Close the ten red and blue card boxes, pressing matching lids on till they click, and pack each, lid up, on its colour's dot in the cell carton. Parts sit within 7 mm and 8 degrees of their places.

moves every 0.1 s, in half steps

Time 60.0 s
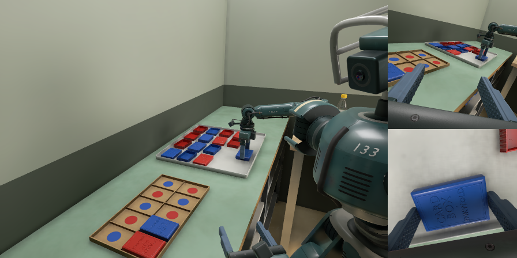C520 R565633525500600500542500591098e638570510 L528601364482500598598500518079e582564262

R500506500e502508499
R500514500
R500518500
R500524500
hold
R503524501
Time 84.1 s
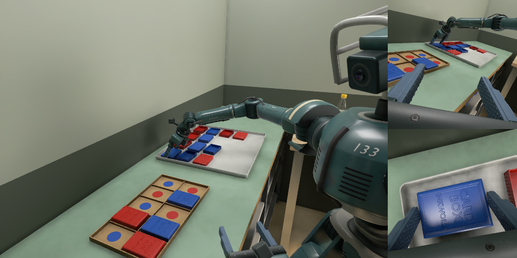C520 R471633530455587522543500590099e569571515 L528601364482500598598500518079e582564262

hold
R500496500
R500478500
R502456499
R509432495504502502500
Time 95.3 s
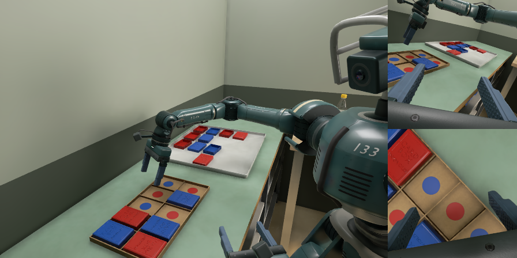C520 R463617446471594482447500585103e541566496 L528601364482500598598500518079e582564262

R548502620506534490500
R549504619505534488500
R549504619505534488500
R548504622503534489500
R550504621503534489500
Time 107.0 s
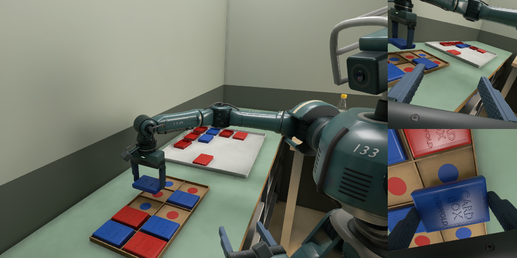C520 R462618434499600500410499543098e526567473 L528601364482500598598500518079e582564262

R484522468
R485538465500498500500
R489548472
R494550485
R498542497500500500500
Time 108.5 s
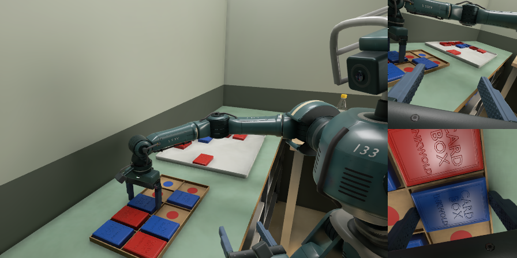C520 R458633427500600500409500542103e524574464 L528601364482500598598500518079e582564262

R500470500500502500500
R510450513498512501500
R524442535497528502500
R540446562495542503500
R557462585495550503500
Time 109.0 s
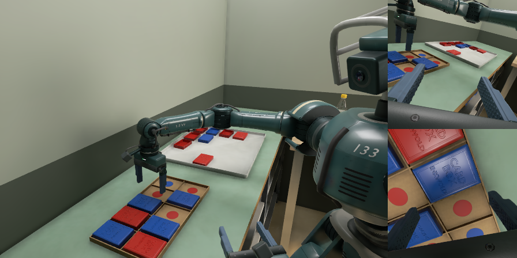C520 R465620437497600498422499562103e528569476 L528601364482500598598500518079e582564262

R566474600493556504500e568488616
R570486607493558504500e582490612
R572494606496556505500
R573500608496558505500
R571504609496558505500
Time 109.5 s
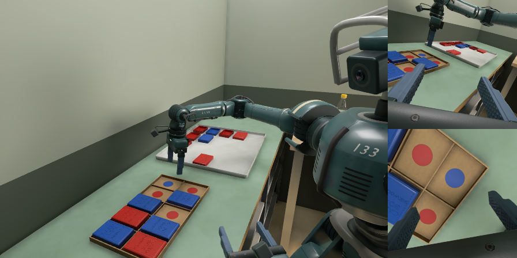C520 R482617463490599496461500592103e551567505 L528601364482500598598500518079e582564262

R571508609498556504500
R570508607498556505500
R572508611499556507500
R569510606501554506500
R566512600503552505500
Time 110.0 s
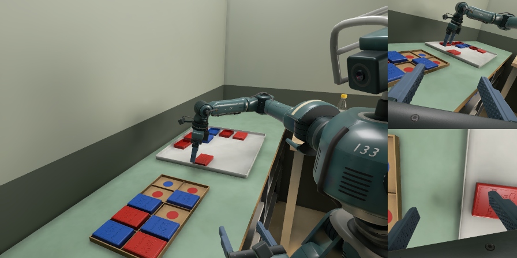C520 R503619495483598503518500598103e580567519 L528601364482500598598500518079e582564262

R558512589502546503500
R549510574500538504500
R535508554502528503500
R523506537501518502500
R514504520500510500500
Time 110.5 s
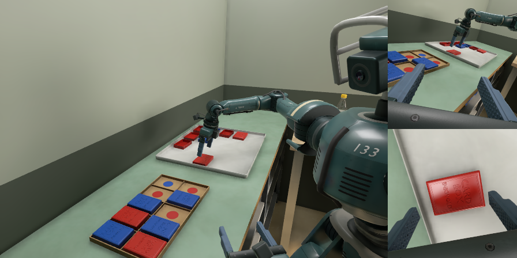C520 R513622510481598509544500590103e597565521 L528601364482500598598500518079e582564262

R505502509
hold
hold
R500500500
R497510502502500499507
R490526506
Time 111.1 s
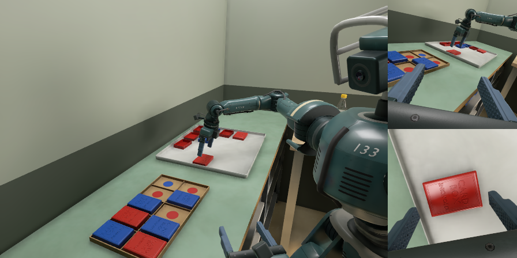C520 R514623512482598509545500589105e597564521 L528601364482500598598500518079e582564262

R488540507
R493546504
R498538501
R500528500501500502500
R500516500
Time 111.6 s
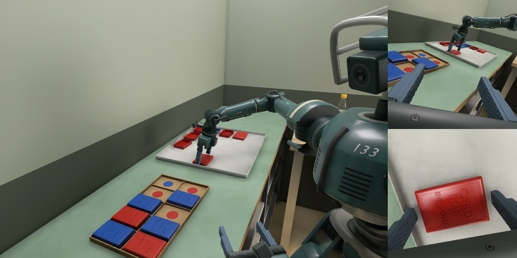C520 R512633513482598510546500589110e594565521 L528601364482500598598500518079e582564262

R500506500
hold
hold
R500500500500500500477
hold
hold
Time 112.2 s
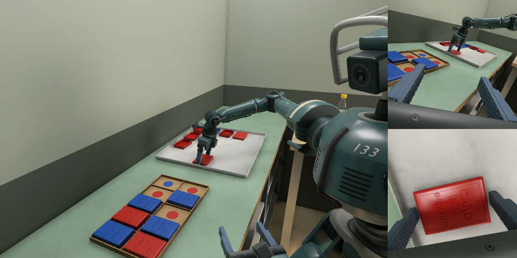C520 R512633513482598510545500589100e594565521 L528601364482500598598500518079e582564262

hold
hold
hold
R500488500
R500468500
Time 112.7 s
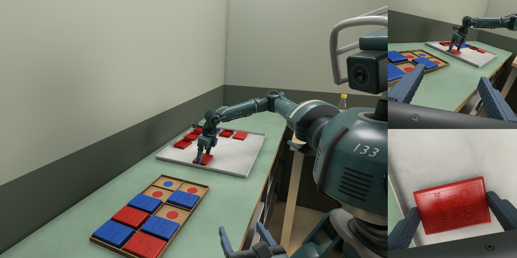C520 R512632513481598510545500589098e594565521 L528601364482500598598500518079e582564262

R498444504503504501500e508504502
R491424512509512504500e503508501
R477420532516520507500
R456432557518522508500
R447458569517522506500
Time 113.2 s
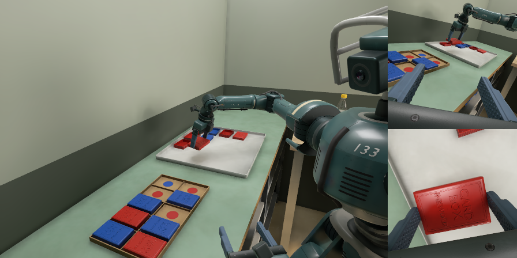C520 R505613522479595524558493581098e592566521 L528601364482500598598500518079e582564262

R448484566516518505500
R459498553514514504500
R472504536511510503500
R485504522
R493502508
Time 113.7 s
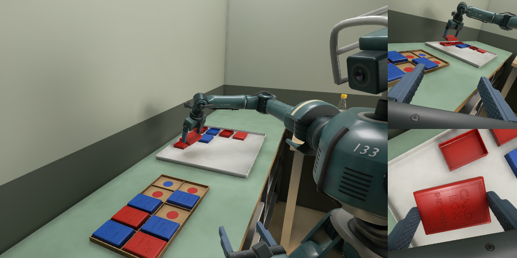C520 R497613533480592534566487574098e583566519 L528601364482500598598500518079e582564262

hold
hold
hold
B497497502
B493491506
B488485511
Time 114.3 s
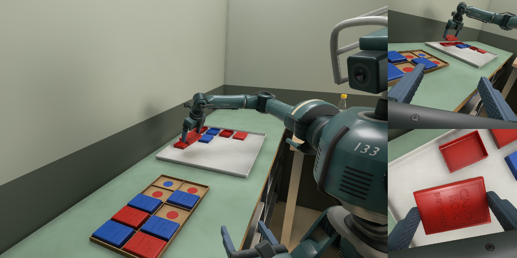C520 R497613534479592534565487575098e583566521 L529601365481500598598500519079e584564264

B483480515
B479474518
B475470521
B473468523
B472466524
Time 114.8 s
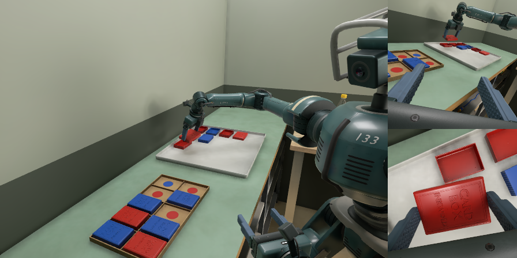C520 R496613541477592532559487580098e582566534 L541601376474500596596500526079e602564278

B471464525
B471464525
B472465524
B475469522
B477472520
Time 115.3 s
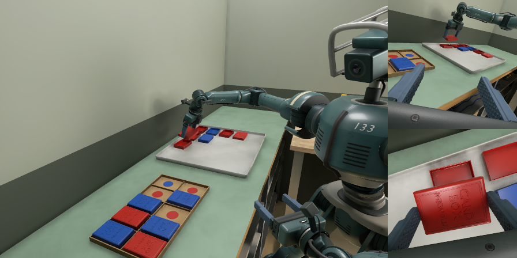C520 R493613551474592529551487585098e580566552 L553601390465500594594500535079e623564298

B481477517
B485482513
B489487509
B494493505
hold
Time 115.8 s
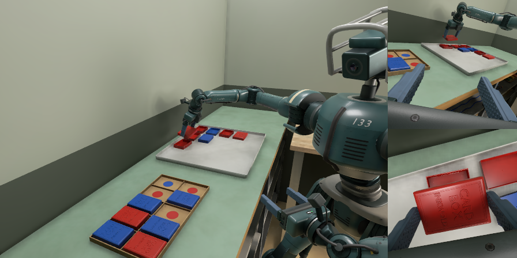C520 R492613555473592528548487587098e579566560 L558601397462500592592500538079e633564309

hold
hold
hold
hold
R477528513500502500500
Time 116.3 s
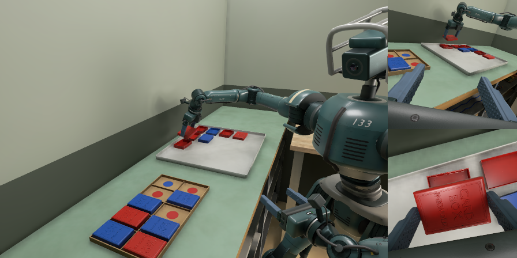C520 R492613555473592529548488587098e579566560 L558601396462500592592500538079e633564308

R457556526500504500500
R468566520
R488554507
R500536500
R500522500
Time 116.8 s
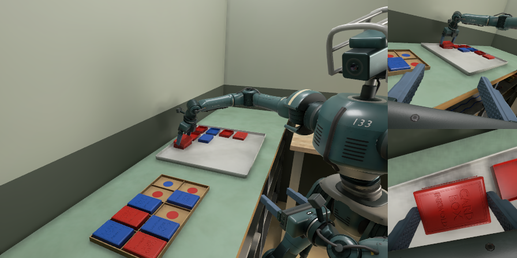C520 R486626558473592529550487586098e573568557 L558601396462500592592500538079e633564309

R498510504
R498504508
R498502513
R497502515497500499500
R497506511488500495500
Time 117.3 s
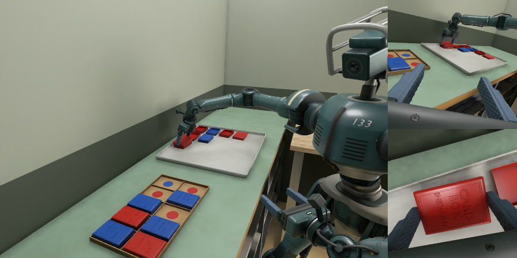C520 R485628561474593527550489586098e573568557 L558601396462500592592500538079e633564309

R497510506481500490500
R499512503478500490500
R500512500478500490500
R500510500485500494500
R500506500
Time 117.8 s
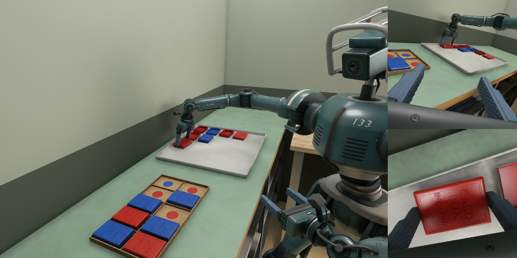C520 R485631561481598511549500587098e570569555 L558601396462500592592500538079e633564309

R500502500
hold
hold
R500508500
R500516500
R500520500
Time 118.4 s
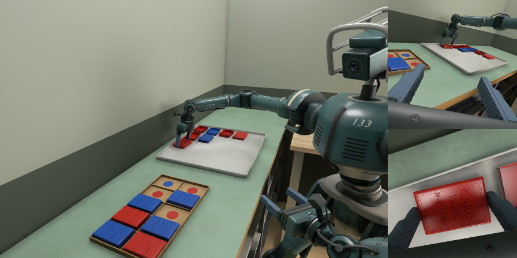C520 R485632561481598511549500587098e569569555 L558601396462500592592500538079e633564309

R500526500
R500528500
hold
R500526500498500497500
hold
hold
